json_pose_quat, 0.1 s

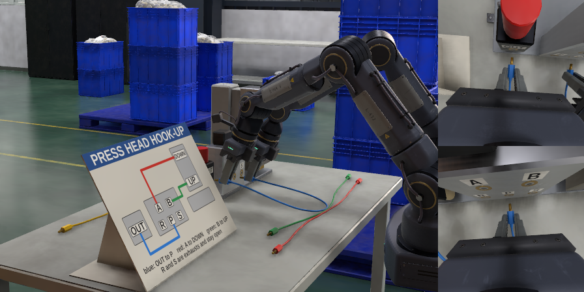R 592 -93 64, 37 -4 -93, -10 -99 0, 14. L 608 67 94, 37 -4 -93, -10 -99 0, 14. Camera -15 1720 569, 36 -91 -21, -93 -37 1
{"right": {"position": [0.592, -0.093, 0.064], "rotation": [0.011, 0.981, -0.050, 0.190], "gripper": 0.014}, "left": {"position": [0.608, 0.067, 0.094], "rotation": [0.011, 0.980, -0.050, 0.190], "gripper": 0.014}}

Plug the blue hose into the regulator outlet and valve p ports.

{"right": {"position": [0.600, -0.092, 0.064], "gripper": 0.000}, "left": {"position": [0.617, 0.066, 0.094], "rotation": [0.012, 0.980, -0.054, 0.189], "gripper": 0.000}}
